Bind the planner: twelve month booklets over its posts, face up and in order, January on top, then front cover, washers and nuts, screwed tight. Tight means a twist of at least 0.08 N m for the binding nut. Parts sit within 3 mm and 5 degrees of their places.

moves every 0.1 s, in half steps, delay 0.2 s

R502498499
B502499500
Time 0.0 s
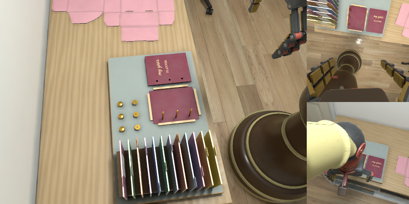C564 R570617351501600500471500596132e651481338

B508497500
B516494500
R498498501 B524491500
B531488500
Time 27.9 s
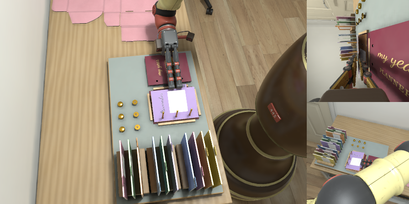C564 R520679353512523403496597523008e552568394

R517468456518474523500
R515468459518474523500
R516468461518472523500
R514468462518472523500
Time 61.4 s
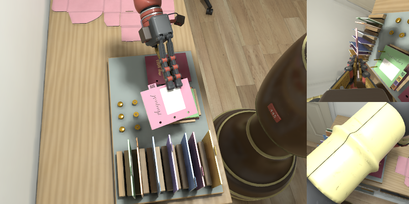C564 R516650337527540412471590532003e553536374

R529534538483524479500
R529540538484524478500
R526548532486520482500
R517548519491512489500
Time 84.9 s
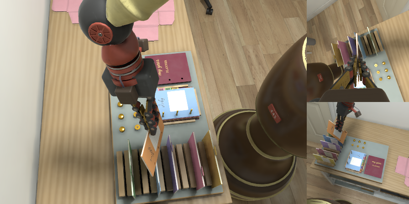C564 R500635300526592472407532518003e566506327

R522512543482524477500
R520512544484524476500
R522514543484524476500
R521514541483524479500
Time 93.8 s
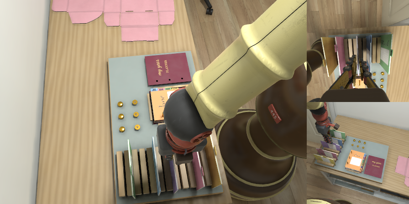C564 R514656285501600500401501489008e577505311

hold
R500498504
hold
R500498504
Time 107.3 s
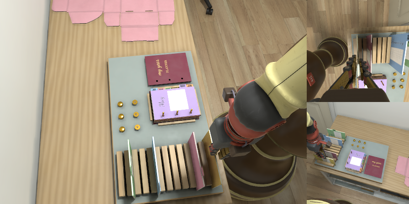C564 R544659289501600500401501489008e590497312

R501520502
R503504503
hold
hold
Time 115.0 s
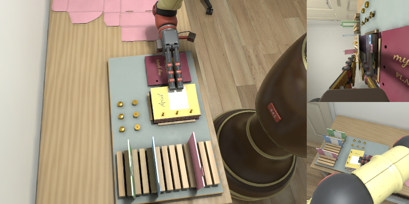C564 R521676347511520403499598520009e551566391

hold
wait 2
R502494514
R500490530
R497488540
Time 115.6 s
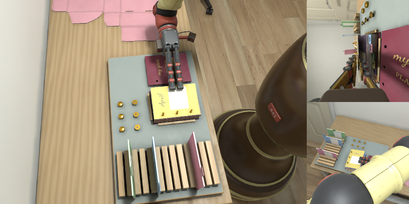C564 R521676347511520403499598520008e551566391

R496486538501498502500
R492480518505492507500
R488474496509486511500
R483476470514480518500
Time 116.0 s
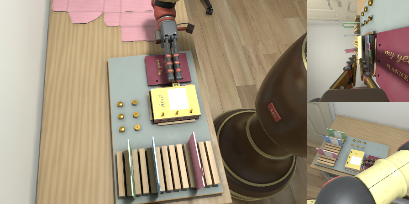C564 R519673356513521403496598521008e552565394

R483480453517476521500
R482482447518476523500
R481482449518476523500
R481480449518474523500
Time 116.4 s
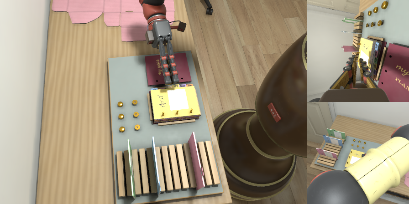C564 R515669347524535409478593530008e549556384

R480480448518474523500
R482482447518474523500
R483482449518474523500
R480480448516476524500
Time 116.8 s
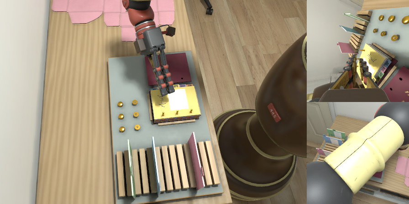C564 R510666336533552421457583536008e546545370

R480480448517476525500
R481482449519476525500
R481482449518476523500
R480482448518476523500
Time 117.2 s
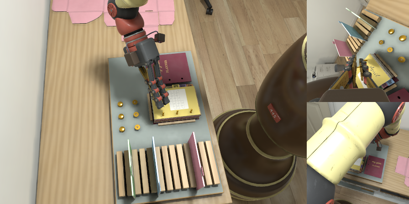C564 R505663325536568436436568536008e547535356

R480480448518474523500
R480480448518474523500
R480480448518476523500
R479480450518476523500
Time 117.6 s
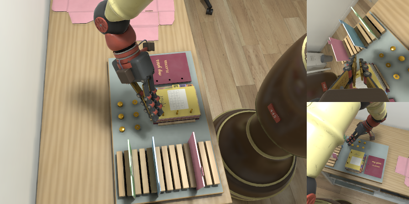C564 R501660314534581453420552530008e550527342

R479482450518474523500
R480482448518474523500
R480480448518476523500
R479480448517476525500
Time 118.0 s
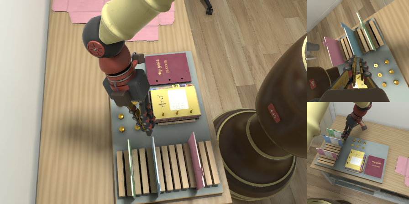C564 R496657303527592471408534519008e554521329

R479480448517476525500
R479480450518476523500
R479482450518474523500
R477486451516476524500
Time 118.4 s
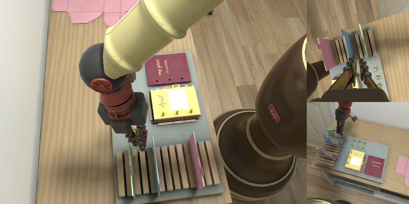C564 R491653292515598487401515505008e559516318

R480492456516478522500
R488512472510486513500
R495530489504494505500
R501524502501498502500
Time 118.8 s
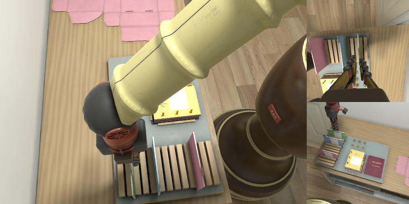C564 R486653282502600500401501490008e562516309

R502506504
hold
hold
hold
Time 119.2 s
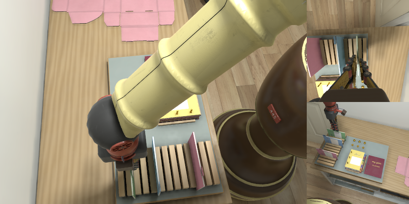C564 R486656282501600500401501489008e561517309

hold
R500498504
R500498506
hold
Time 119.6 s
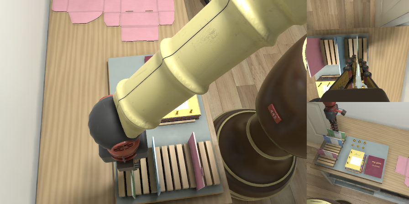C564 R486656282501600500401501489008e561517309

R502496504
hold
hold
R503512501
R503528503
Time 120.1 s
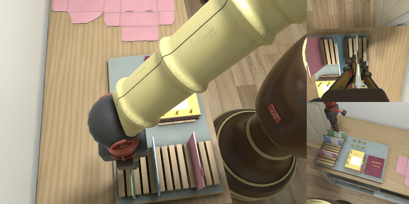C564 R486656283501600500401501489008e561517309

R503538503
R501534502500500500492
R501518502
R502504504
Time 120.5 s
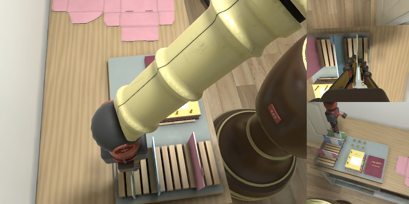C564 R486664283501600500401501489008e558522308

hold
hold
hold
hold
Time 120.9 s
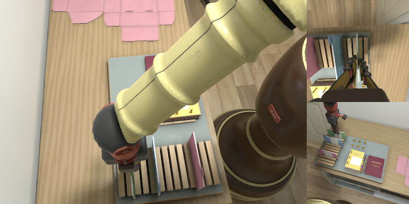C564 R486665283501600500401501489004e558522308

hold
Re487498495
hold
hold
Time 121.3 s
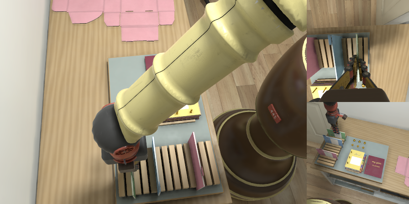C564 R486665283501600500401501489003e558522308

hold
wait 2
R503474501
R501448502
R501420502
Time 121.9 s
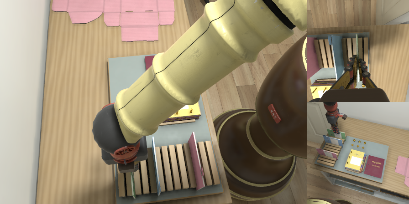C564 R486664283501600500401501489003e558521308

R504406505
R502394506497502499500
R503394507497504497500
R511420521493512488500
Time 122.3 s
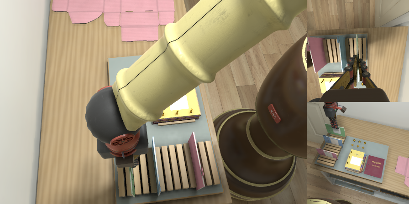C564 R486645283500600500401500490003e565510311

R519450535487518479500
R523480545482522477500
R524496546482524477500
R528504547482526477500
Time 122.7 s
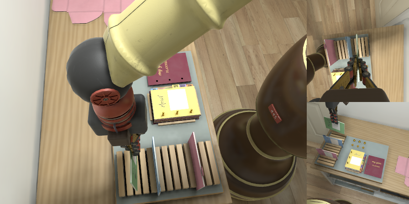C564 R489633288509599492400509499003e568506315

R527504545482526477500
R525506546482524477500
R525506544482524477500
R525508544482524477500
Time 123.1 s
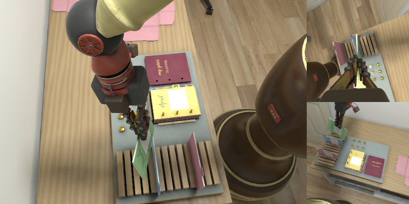C564 R495634298524593474406529517003e564507327

R525510544482524477500
R525512544482524477500
R525512544484524476500
R527514543484524476500
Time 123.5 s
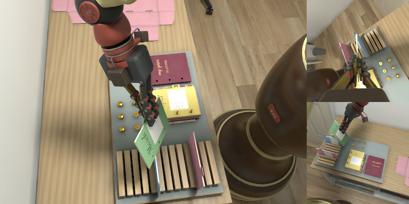C564 R500637308532584456416547528003e560512337

R524514542482524477500
R524516542482524477500
R524516542482524477500
R526518541482524477500
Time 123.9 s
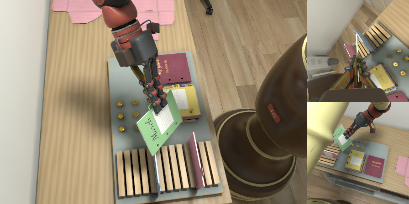C564 R505641317536571440432565535003e555518348

R526520541482524477500
R526520541483524479500
R526522541484524478500
R526522541484524476500
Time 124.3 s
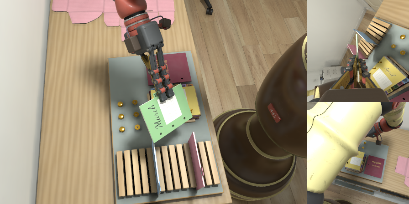C564 R510645326534555424451579536003e552527360

R526524541482524477500
R524526542483524479500
R523528540483526479500
R523528540482524477500
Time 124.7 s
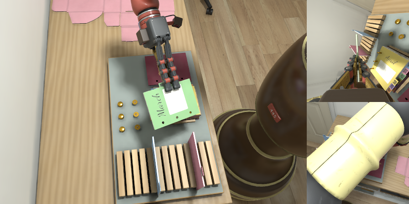C564 R515651336527539412472591532003e551537373

R523530540482524477500
R522538538485522480500
R521546535486520482500
R513546521491512489500
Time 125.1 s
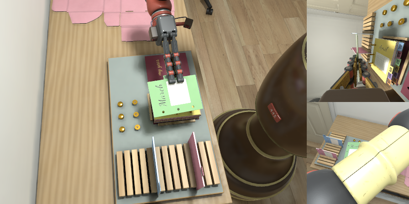C564 R519659345516524404492597523003e552550386

R507540506
R503524497
R502506495503502501500
hold
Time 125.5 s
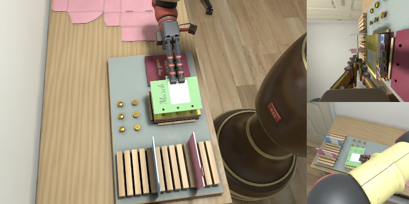C564 R521668348512518402499598518003e552560391

R504494500500500500500
hold
R502498499
R503504497
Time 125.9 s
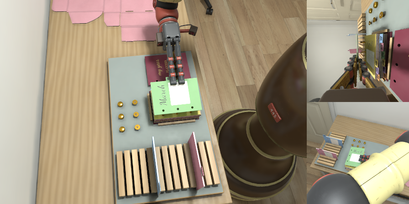C564 R521667348511519402499598519003e552559391

R506510498
R504514498
R502516499
R502516499
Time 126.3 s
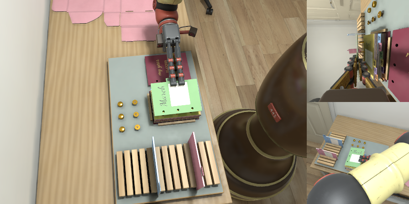C564 R521670347512519402499598519003e552562391

R504514498
hold
hold
R502496499
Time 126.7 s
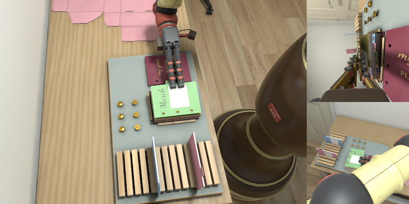C564 R521673347511519402499598519003e551565391

hold
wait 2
R503496497
R502496495
hold
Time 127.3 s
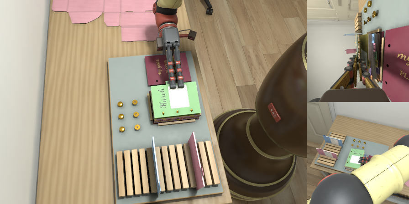C564 R521673347511519402499598519003e551565391

R503496497
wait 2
R503500497
R504504498503500501510
R504504498503500501503
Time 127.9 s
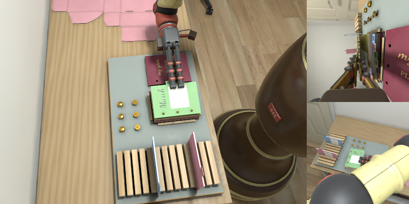C564 R521673347511519402499598519003e551565391

R501502497
hold
hold
hold
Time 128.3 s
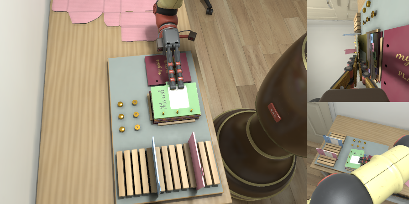C564 R521675347511520403498598520003e551565391

hold
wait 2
R502492514
R500490530
R497488540
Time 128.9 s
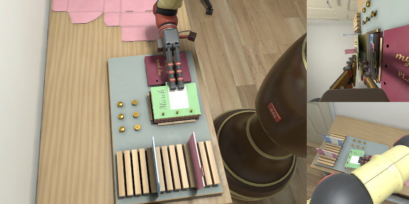C564 R521675347511520403498598520008e551565392

R496486538500498500500
R500480522504494505500
R504474500509488511500
R509472475514480518500
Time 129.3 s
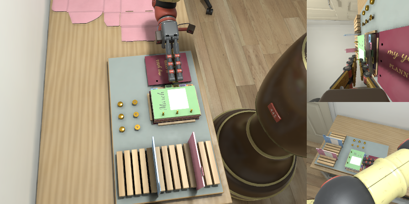C564 R520672356512521403498598520008e553564395

R510476457517476521500
R512480450518474523500
R512480450518474523500
R512480452518474523500
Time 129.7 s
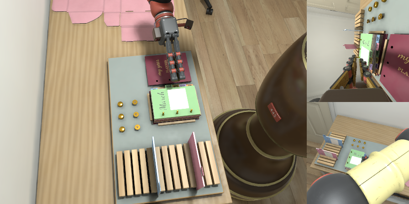C564 R521668350522533408481594529008e551552385

R511480452518474523500
R512480452518474523500
R512480452518474523500
R511480452518474523500
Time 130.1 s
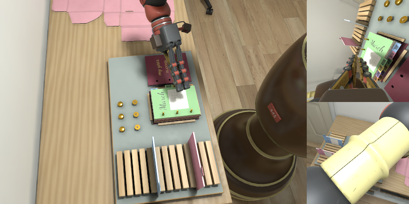C564 R523664339532550419459584535008e552538372

R511480452518474523500
R511482452518474523500
R511482452518476523500
R511480452518476523500
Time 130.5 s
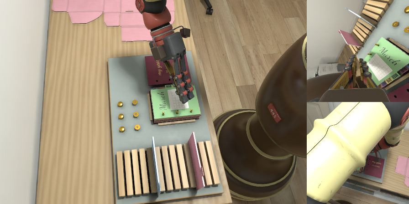C564 R525661330536564432441572536008e554528361

R510480450518474523500
R510482450518474523500
R511484452516476524500
R511482452516476524500
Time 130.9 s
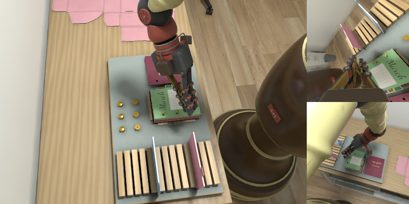C564 R527658318535580451422554531008e563514344

R511482452518476523500
R508482451518474523500
R511484452518474523500
R509484453518476523500
